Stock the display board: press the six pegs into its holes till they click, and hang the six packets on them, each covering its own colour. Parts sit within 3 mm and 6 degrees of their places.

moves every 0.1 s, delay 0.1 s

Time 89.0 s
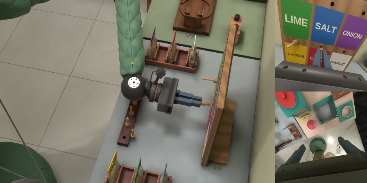C554 R466684294500600500458500409110e351648244 L551765429597502476476500403007e477728562

L499498499500500499500
hold
hold
L500498500
L502498500
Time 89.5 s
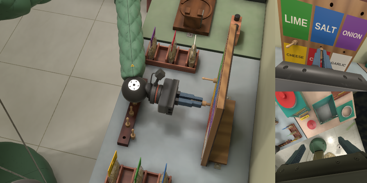C554 R466684294500600500458500409110e351648244 L552765429597500476476500403007e477729561

L503498499
L504498498
L505498498
L504498499
L504498499
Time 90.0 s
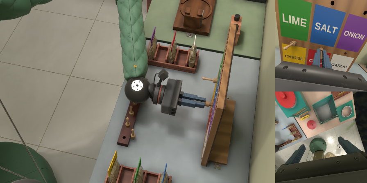C554 R466684294500600500458500409110e351648244 L555765429597500476476500403007e478729561

L504498499
L505498498
L506498498
L506498498
L506498498
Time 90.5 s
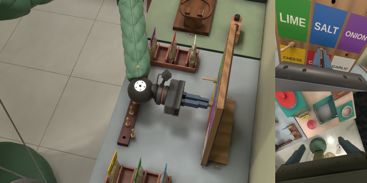C554 R466683294500600500458500409110e351648244 L557765428597501476476500403007e479729560

L506498498
hold
hold
L504498499
L502498500
